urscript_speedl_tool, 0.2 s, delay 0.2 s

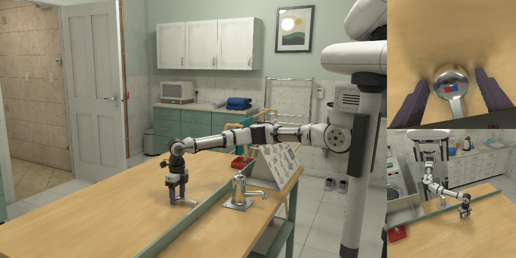R -68 568 1227, 1 100 0, 50 -1 87, 62. Base. Camera 1407, 0 21 98, 100 0 0

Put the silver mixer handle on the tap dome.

speedl(in_tool([-0.001, 0.000, 0.004, -0.01, -0.01, 0.02]), a=5)
rq_move(203)
set_base([0.000, 0.000, 0.00])
